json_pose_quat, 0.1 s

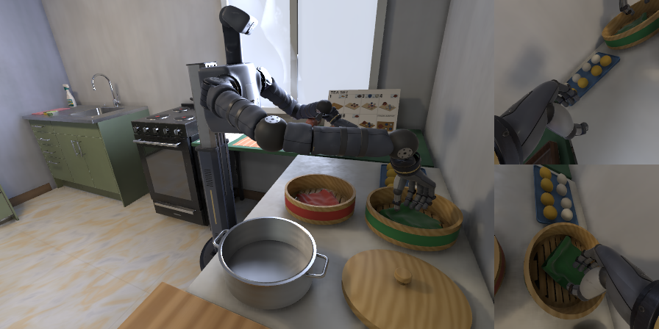R 678 -292 91, -9 -9 -99, 68 72 -13, 34, tips 15 23 124, 21 72 125, 4 72 125, -12 71 122, -28 73 109. L 524 138 105, 19 -6 -98, -93 30 -20, 50, tips 15 -14 124, 21 -79 125, 4 -80 125, -13 -80 122, -28 -82 110. Base. Camera 527 -1026 521, -38 84 -39, 92 38 -8
{"right": {"position": [0.678, -0.292, 0.091], "rotation": [0.024, -0.366, -0.928, 0.059], "gripper": 0.034, "thumb": [0.015, 0.023, 0.124], "index": [0.021, 0.072, 0.125], "middle": [0.004, 0.072, 0.125], "ring": [-0.012, 0.071, 0.122], "little": [-0.028, 0.073, 0.109]}, "left": {"position": [0.524, 0.138, 0.105], "rotation": [0.060, -0.586, 0.804, -0.083], "gripper": 0.050, "thumb": [0.015, -0.014, 0.124], "index": [0.021, -0.079, 0.125], "middle": [0.004, -0.080, 0.125], "ring": [-0.013, -0.080, 0.122], "little": [-0.028, -0.082, 0.110]}, "base": [0.000, 0.000, 0.000]}

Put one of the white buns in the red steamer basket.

{"right": {"position": [0.682, -0.290, 0.113], "rotation": [0.016, -0.354, -0.934, 0.031], "gripper": 0.035, "thumb": [0.015, 0.022, 0.124], "ring": [-0.012, 0.072, 0.122], "little": [-0.028, 0.074, 0.109]}, "left": {"position": [0.524, 0.138, 0.104]}}
